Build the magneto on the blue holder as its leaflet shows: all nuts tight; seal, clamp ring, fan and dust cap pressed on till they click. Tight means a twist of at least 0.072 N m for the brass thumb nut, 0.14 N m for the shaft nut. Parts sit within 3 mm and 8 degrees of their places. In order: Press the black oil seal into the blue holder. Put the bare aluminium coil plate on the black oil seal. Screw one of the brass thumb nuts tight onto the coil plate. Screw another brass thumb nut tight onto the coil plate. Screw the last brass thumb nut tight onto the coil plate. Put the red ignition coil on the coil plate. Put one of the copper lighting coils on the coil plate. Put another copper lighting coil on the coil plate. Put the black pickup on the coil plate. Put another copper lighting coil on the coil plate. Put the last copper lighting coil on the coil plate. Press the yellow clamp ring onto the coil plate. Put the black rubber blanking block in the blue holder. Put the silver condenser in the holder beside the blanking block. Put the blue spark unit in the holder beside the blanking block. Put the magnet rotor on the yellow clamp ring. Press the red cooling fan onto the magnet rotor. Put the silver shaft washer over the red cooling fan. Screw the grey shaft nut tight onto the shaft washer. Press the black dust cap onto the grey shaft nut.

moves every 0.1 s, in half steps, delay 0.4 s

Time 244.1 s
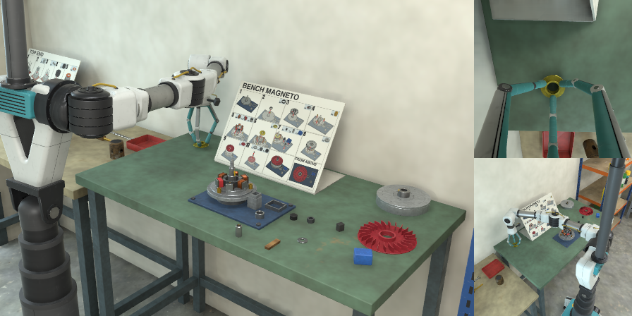C522 R469689760500600500407500462030t500478699i518511699m481511699e465613670

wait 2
R499468488
R499438476
R505410446t500506499i494496499m508496498
R507404414t500506499i495497499m506497498
R512410393t500496501i504502502m496502502
R509438414t500500502i501500503m499500503
R503468450t500500502i501500503m499501503
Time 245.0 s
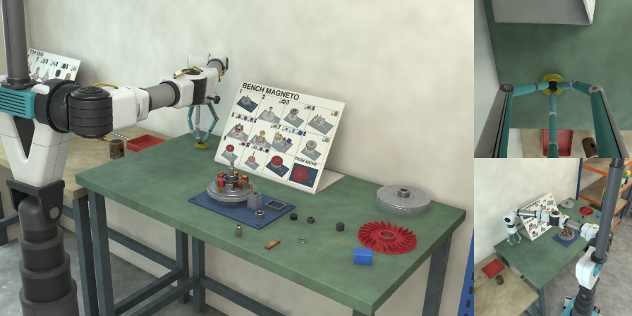C522 R469685759500600500407500463017t500483698i512507697m488507698e467611669

Rt500503501m503499501
Rt500505500i495497500m505498500
Rt500505500i495497500m505497500
R496496500500500500500t500505500i495497500m505497500
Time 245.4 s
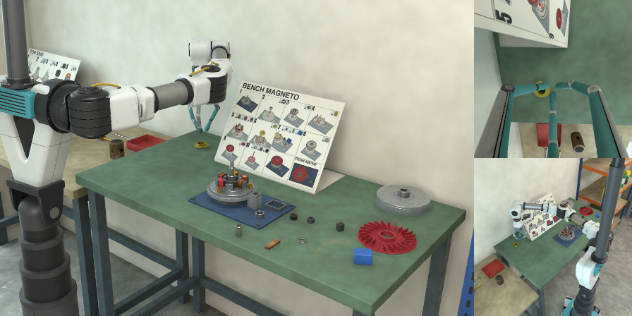C522 R471670743501600501407501462016t500484699i513507699m488507699e484605654

Rt500505500i495497500m505497500
Rt500501500i501501500m498501500
R497498512t500494500i506504499m493504499
R494500532t500488500i511507499m488507499
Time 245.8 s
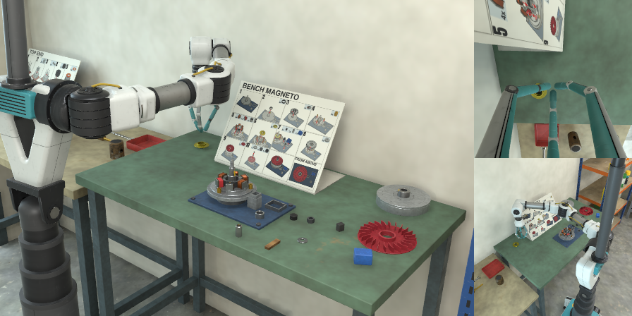C522 R471670742500600500407500462006t500489699i508504700m493504700e484605654

R493522558t500483500i515509500m485509500
R491550580t500485500i514508500m486508500
R491574580
R492580566
